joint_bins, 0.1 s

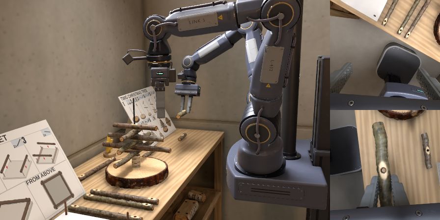R joints 29 15 14 104 -3 60 -98, 414 -285 211, 4 35 -94, 99 -12 0, 20. L joints -4 -7 -8 102 -21 83 18, 331 329 342, 0 0 -100, 34 -94 0, 110. Torso joints 537. Base. Camera 29 1238 535, 30 -93 -20, -95 -30 -2

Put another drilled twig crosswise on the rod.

118 128 132 125 127 131 142 0 128 128 128 128 128 128 128 255 128 128 128 128
